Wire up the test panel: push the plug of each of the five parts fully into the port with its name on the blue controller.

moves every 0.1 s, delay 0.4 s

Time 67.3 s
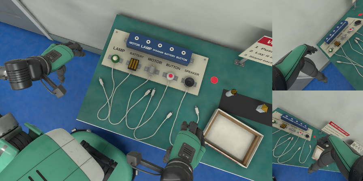C580 R525658241500600500553500585096t515488623i521606624m504606625r487607622l472604602e542669166 L442676301499600500447499415096t515512623i521394624m504394625r487393622l472396602e356672292

hold
R499496499 L499496499e503501503
R498488497501500500500e503496507 L499488498501500500500e507500506
R498480496501500499500e504491511 L498480497e508494506
R499475497e501484509 L498475497e508488504
R498471498e498478507 L499472498500500500500e510486502
R499474499500500500500e497479504 L499474500e509486501
R500479501e498481501 L500479501e506487500
R501481501e498481499 L501481501e504486499
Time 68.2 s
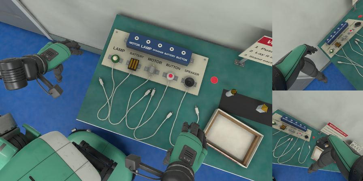C580 R525650239500600501553499585096t515488623i521606624m504606625r487607622l472604602e543664169 L441668300500600501446501416096t515512623i521394624m504394625r487393622l472396602e359669294

R500480501e497480498 L501481500e503484498
R500482501e497482499 L500482500e504487498
R501485501e498485500 L500485501e505490499
R502486502e498485500 L502487503e507492500
R502489503499500500500e499486498 L502490503e507495500
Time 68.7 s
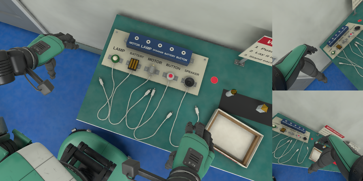C580 R525637239500600501553499585096t515488623i521606624m504606625r487607622l472604602e541652170 L441655300500600500446500416096t515512623i521394624m504394625r487393622l472396602e363661294

R501496502e500491497 L501496501499500500500
R501500501 L500500500
L500502501
hold
hold
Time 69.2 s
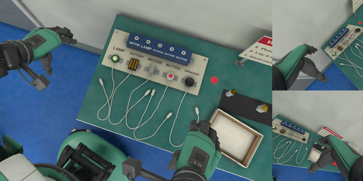C580 R525631240500600500553500585096t515488623i521606624m504606625r487607622l472604602e540645169 L442649301500600500446500416096t515512623i521394624m504394625r487393622l472396602e365657293

hold
B500495503
R499499499 B501485508
B503473514
B505462519
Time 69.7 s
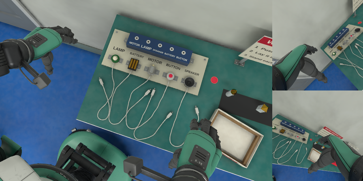C580 R526631241500600500553500585096t515488623i521606624m504606625r487607622l472604602e540645169 L442650302500600500446500416096t515512623i521394624m504394625r487393622l472396602e365657293

B506453524
R504500498500500501500 B507446528
B508442531
B509440532
R500500501 B508439532
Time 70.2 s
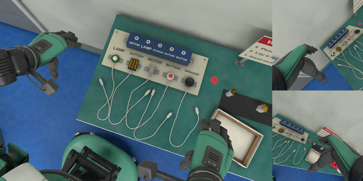C580 R536631240500600500548500588096t515488623i521606624m504606625r487607622l472604602e555645169 L449650296500600500451500413096t515512623i521394624m504394625r487393622l472396602e373657284

R500500501 B508440531
B507444529
B507451526
B505459522
B504469517
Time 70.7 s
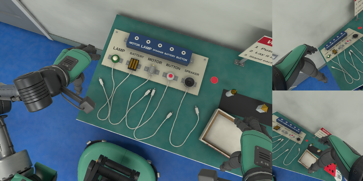C580 R558631241500600499537501593096t515488623i521606624m504606625r487607622l472604602e585645173 L465650286500600500462500407096t515512623i521394624m504394625r487393622l472396602e391657265

B502480511
L496500500500500500500
L496500500
hold
hold
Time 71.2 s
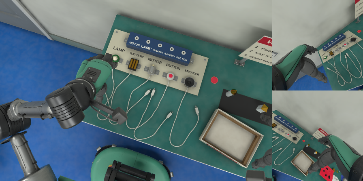C580 R573632243499600500530501595096t515488623i521606624m504606625r487607622l472604602e604645178 L477650281500600500469500405096t515512623i521394624m504394625r487393622l472396602e404657255

hold
hold
hold
hold
hold
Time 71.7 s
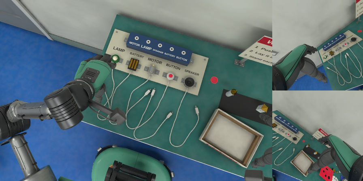C580 R571631243500600499530501595096t515488623i521606624m504606625r487607622l472604602e604645178 L475650281500600500469500405096t515512623i521394624m504394625r487393622l472396602e404657255

hold
hold
Li499500500m500505500r500501500
Li497500500m500529496r500518501l500505503
Li496500500m501554477r500547490l503533506
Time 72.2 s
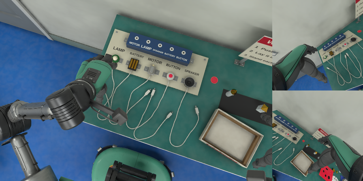C580 R572631243500600500530500595096t515488623i521606624m504606625r487607622l472604602e604645178 L476650281500600500469500405096t515512623i521394624m504394625r487393622l472396602e404657254

Li495500500m502553460r502563461l507560489
Lm502532455r503545449l507558460
Lr502519457l502531454
Lm500501489l501506469
Lm500501496l500498490
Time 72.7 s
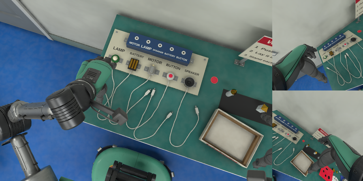C580 R572631243500600500530501595096t515488623i521606624m504606625r487607622l472604602e604645178 L476650281500600500469500405077t515512623i517395624m505446604r488441610l476430608e404657254

Lr500500497l501499496
R500501499 L501500499t500496501i500509502
R502506498501499500500 L504500498501502500500t500491502i500515502
R506513497503498499500e508508482 L510502496503506501500t500489501i500516501e498496498
R511523496506497498500e513515469 L519506493506511502500t500487500i500512500e495492497
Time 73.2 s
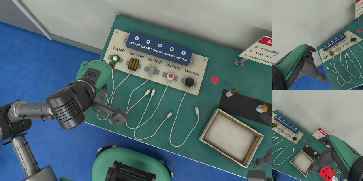C580 R572631243500600500530501595096t515488623i521606624m504606625r487607622l472604602e604645178 L476650281500600500469500405072t515512623i515395624m506457575r490460567l478461561e404657254

R514532493508496498500 L527511490508516502500t500489500i500511500
R518540491510495498500 L536518487510522502500t500489500i500512500e500502500
R520546491511495498500 L540526486512526503500t500488500i500512500
R521547491511495498500 L539531486513528503500t500489500i500512500
R519546491511494498500 L536537486513529503500t500490500i500505500
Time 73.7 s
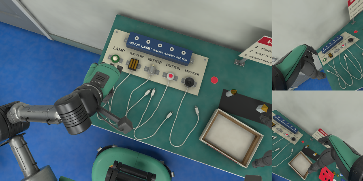C580 R576641242502600508526492596096t515488623i521606624m504606625r487607622l472604602e609652166 L483653279498600508455506411046t515497624i515415626m506457574r490460566l479461560e404656254

R516540492510495498500 L533539488514528503500t500491500i500506500e501527505
R513532493508496498500 L531541489514528502500t500490500i500504500
R510522495506497499500 L529543489513529502500t500496499i500509498
R506513498504498500500 L527545490513529503500t500500499i500502500
R502506499 L525547491514528503500t500499500i500501500
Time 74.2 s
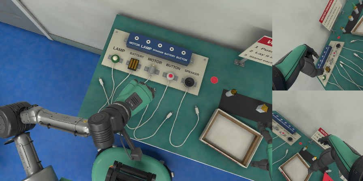C580 R587665238505596528516472595096t515488623i521606624m504606625r487607622l472604602e609668133 L504670273501595532417518448023t515481625i515429626m506457574r490460566l479461560e406664256

R501501500 L524548492514528503500t501487497i502511497m500499499r500500499l500500498
L522549493513529503500t500498500i500499500m500499500r500500501l500501500
L519550494513529503500t499500501r500500501e498519497
L517551495513528503500m500500501r500500501l500500501e499516497
L515552496513527503500e502514498
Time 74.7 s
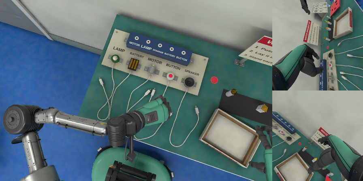C580 R590672237505594534513466593096t515488623i521606624m504606625r487607622l472604602e605671123 L519694268518585550402519503013t515474624i516436625m506457574r490460566l479461559e406678257

L512551496512526503500
L509549497510522502500
L507542498507516501500
L504533499505510501500
L502521500503505501500
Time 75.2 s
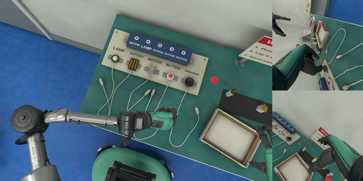C580 R590672237505594534513466593096t515488623i521606624m504606625r487607622l472604602e605671123 L529721265540574554416506554015t515474625i516433625m506456574r490460566l478461560e406687256

L501511500
hold
hold
hold
L500502499
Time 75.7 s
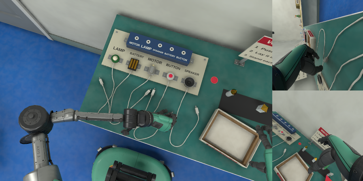C580 R590672237505594534513466593096t515488623i521606624m504606625r487607622l472604602e605671123 L532736264548571552427500568015t515474625i516433625m506456574r490460566l478461560e409691255

L501505499
L502509498
L502512498
L501512499
L500510499
L500507499
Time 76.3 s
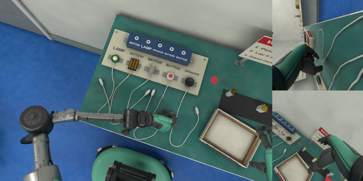C580 R590672237505594534513466593096t515488623i521606624m504606625r487607622l472604602e605671123 L532738264548571552427500568015t515474625i516433625m506456574r490460566l478461560e409693255

L500505500
hold
hold
Lt501500499i500499500
hold
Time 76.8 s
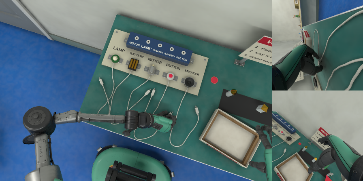C580 R590672237505594534513466593096t515488623i521606624m504606625r487607622l472604602e605671123 L532743263548571552427500568015t515474625i515433625m506456574r490460566l478461560e410695255

Lt501495500i500501501
L500501501i500503500
L500500501i500504500
Lt501495500i501506500
Lt501494500
Li501505500
Lt500495500i501507500
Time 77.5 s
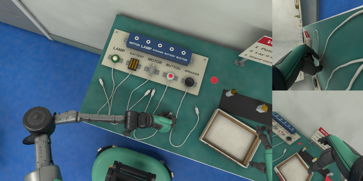C580 R590672237505594534513466593096t515488623i521606624m504606625r487607622l472604602e605671123 L532743263548571552427500568011t514471625i515434625m506456574r490460566l478461560e410695255

Lt500495500i501507500
Lt500494499i501508499
L499497502499499500500t500494498i501508497r500500499
L500491503498498500500t502486495i503516494m500500497r500500497l501500498
L501479505495495498500t503480492i504521491
